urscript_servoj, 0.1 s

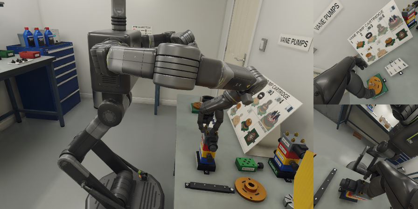R joints 102 47 -111 88 126 -100 -130, 389 -270 171, 1 0 -100, -98 19 0, 8, tips 15 30 124, 15 63 125, 6 43 74, -10 40 66, -21 39 59. L joints 95 58 -84 132 61 -84 73, 414 190 247, 0 0 -100, -100 2 0, 72, tips 15 -3 125, 23 -90 126, 6 -91 126, -10 -40 66, -22 -39 59. Torso joints 319. Base. Camera 245 -865 530, -7 91 -41, 99 9 4
servoj([1.7755, 0.8132, -1.9437, 1.5437, 2.1957, -1.7511, -2.2752]) # right
rq_move(235) # right
set_thumb([0.015, 0.030, 0.124]) # right
set_index([0.015, 0.063, 0.125]) # right
set_middle([0.006, 0.043, 0.074]) # right
set_ring([-0.010, 0.040, 0.066]) # right
set_little([-0.021, 0.039, 0.059]) # right
servoj([1.6503, 1.0142, -1.4672, 2.3017, 1.0720, -1.4692, 1.2812]) # left
rq_move(62) # left
set_thumb([0.015, -0.003, 0.125]) # left
set_index([0.023, -0.090, 0.126]) # left
set_middle([0.006, -0.091, 0.126]) # left
set_ring([-0.010, -0.040, 0.066]) # left
set_little([-0.022, -0.039, 0.059]) # left
set_torso([0.319])
set_base([0.000, 0.000, 0.0000])

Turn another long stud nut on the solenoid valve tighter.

servoj([1.7754, 0.8072, -1.9459, 1.5454, 2.1855, -1.7553, -2.2815]) # right
rq_move(246) # right
set_thumb([0.016, 0.034, 0.124]) # right
set_index([0.016, 0.058, 0.125]) # right
set_middle([0.006, 0.044, 0.074]) # right
set_little([-0.022, 0.039, 0.059]) # right
set_thumb([0.015, -0.002, 0.125]) # left
set_index([0.023, -0.091, 0.126]) # left
set_little([-0.021, -0.039, 0.059]) # left
set_base([0.000, 0.000, -0.0005])
